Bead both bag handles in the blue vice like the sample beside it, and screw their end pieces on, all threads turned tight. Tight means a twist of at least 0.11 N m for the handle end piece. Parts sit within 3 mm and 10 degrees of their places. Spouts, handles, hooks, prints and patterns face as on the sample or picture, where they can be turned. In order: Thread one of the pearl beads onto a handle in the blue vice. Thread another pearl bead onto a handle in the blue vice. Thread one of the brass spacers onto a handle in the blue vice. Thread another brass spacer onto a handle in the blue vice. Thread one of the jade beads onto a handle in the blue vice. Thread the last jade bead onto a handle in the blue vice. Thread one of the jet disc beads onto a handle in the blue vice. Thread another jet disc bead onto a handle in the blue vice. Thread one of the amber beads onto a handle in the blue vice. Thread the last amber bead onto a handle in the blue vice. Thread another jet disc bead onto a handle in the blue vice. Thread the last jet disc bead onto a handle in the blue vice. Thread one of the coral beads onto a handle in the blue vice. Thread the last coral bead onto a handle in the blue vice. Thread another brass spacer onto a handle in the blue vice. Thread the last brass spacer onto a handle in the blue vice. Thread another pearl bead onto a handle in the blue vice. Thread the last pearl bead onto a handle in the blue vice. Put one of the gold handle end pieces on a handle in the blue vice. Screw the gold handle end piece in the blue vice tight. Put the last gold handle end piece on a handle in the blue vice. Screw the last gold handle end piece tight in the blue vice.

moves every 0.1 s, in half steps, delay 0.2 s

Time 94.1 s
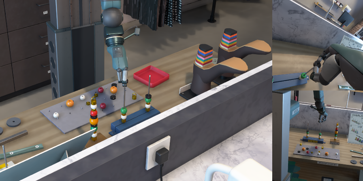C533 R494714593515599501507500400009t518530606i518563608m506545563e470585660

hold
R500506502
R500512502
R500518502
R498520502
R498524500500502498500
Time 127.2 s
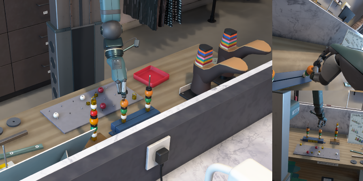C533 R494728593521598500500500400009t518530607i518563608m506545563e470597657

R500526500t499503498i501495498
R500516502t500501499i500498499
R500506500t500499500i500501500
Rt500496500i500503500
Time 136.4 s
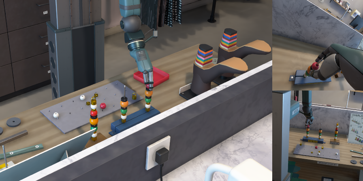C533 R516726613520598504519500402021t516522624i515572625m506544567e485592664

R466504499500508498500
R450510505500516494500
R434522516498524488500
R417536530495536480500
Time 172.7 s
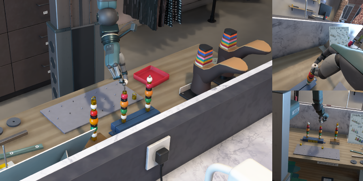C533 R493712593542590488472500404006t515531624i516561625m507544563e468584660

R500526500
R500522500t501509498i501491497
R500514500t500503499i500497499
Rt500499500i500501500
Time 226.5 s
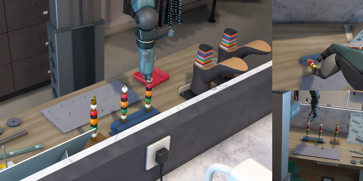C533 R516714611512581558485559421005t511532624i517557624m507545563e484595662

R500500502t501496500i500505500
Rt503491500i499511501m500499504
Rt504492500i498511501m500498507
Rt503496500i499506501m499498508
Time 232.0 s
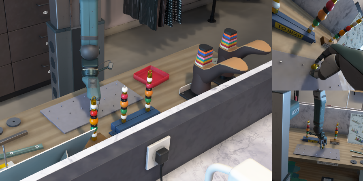C533 R464759612495600500517500401011t515528624i515565626m507543574e457620654

Rt500505500i501495500
Rt500502500
R500498500t500504498i501495498
R500490500t501508497i501491497m500500497
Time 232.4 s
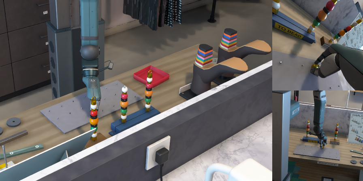C533 R465759612495600500517500401006t515532625i515561626m507543574e457620654

R500478500t501512496i501489496
R506456496m500500497
R512434492500498500500m500500497
R522418487500494500500m500500497
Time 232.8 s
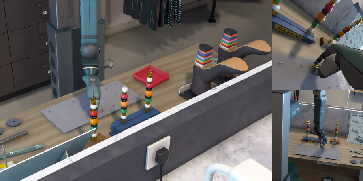C533 R465756612495600500517500401004t515533624i516560625m507544571e457615654

R531412481500494500500m500500497
R539410475500492500500
R543412471500492500500m500500497
R547416471502492500500
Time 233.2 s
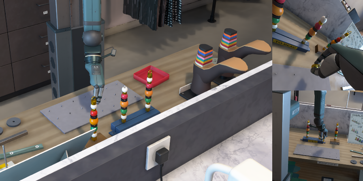C533 R469741609495600499520500402004t515533624i516560625m507544568e460602654

R551418469502492500500m500500497
R555422465500490500500
R559428464500490500500m500501498
R557442464500490500500
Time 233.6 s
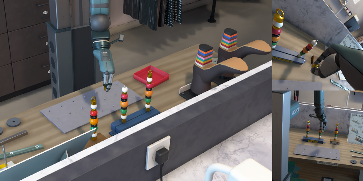C533 R480721602495600499527500404004t515533624i516560625m507544565e466584659

R553458465500492500500
R543478473500494500500
R528494483500496500500
R514500492
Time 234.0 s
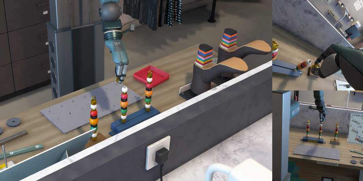C533 R491709594495600498533500406004t515533624i516560625m507545563e470580662

hold
hold
hold
R502508500
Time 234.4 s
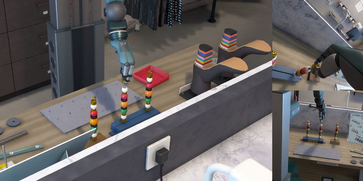C533 R494709593495600499534500406004t515533624i516560625m507545563e471580662

R502514500
R502516500
R500516500
R500516502
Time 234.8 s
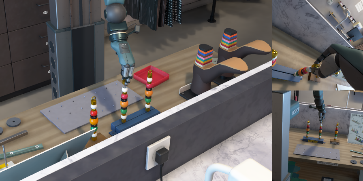C533 R494712593495600499534500406004t515533624i516560625m507545563e471582661

R500514500
R500508500
R500504500500502498500
R500504500502512492500
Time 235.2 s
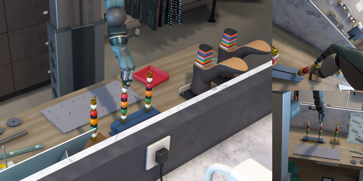C533 R494714593495600499534500406005t515533624i516559625m507545563e471584661

R498502498504524484500
R496502498505530480500
R496504500505530480500
R498502500502518486500
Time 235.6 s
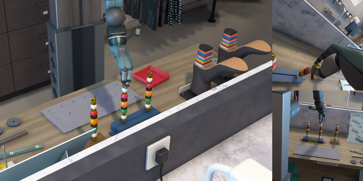C533 R494714593503600501523500403005t514532624i516559625m507545563e471585660

R498502500t503512497m500500499
hold
hold
R500502500502500500500t502509498i501493498
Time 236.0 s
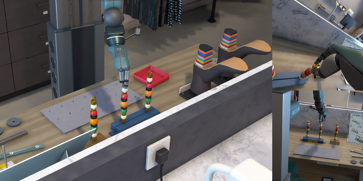C533 R494714593511599501513500401004t514533624i516559625m507545563e470585660

Rt501503499i501497499
Rt500499500i500501500
R500500500t500497500i500503500
R500502500498492506500t500495500i499505500
R502502500498484512500t500487500i499514500m500498503
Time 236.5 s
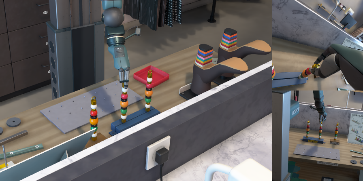C533 R494714593511599502513500401007t514531624i516561625m507545563e470585660

R506502500499468522500t501490500i500511500m500499507
R508500500503454534500i500507500
R510498500511436544500m499500506
R510498500521424551500m499500505
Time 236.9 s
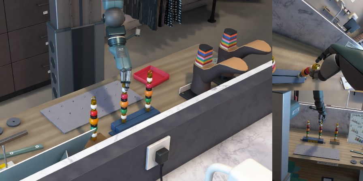C533 R494715593502600502525501403022t514521624i515572625m507543566e471585660

R510498500529418549500
R510498500533414545500m500500502
R508500504535410539500
R506498506537408533500m500500501
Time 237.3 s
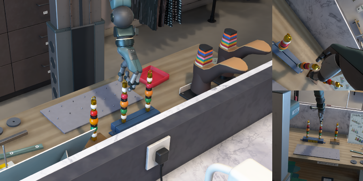C533 R495714593466594505566528430024t515519624i515574625m506543573e474588660

R504498508533404527500
R500498508525400519500
R496500510516398510500
R494500510506398504500
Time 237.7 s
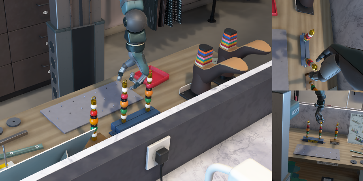C533 R495714594442581491581559504024t515519624i515574625m506543574e478600659

R492500512502396502500
R492498510500396500500
R490500506500396500500t500505500i500496500
R490500504500400500500t500503500i500497500
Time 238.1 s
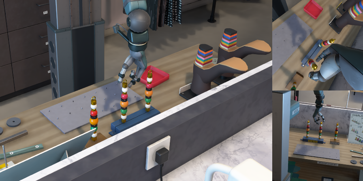C533 R495713595460580455553560560024t515519624i515574625m506543574e479595660

R490500502500414500500t500505499i500495499
R492500502500430500500t500503500i500496500
R494498502500452500500t500510500i500490500
R496500502500470500500t500509501i500491501
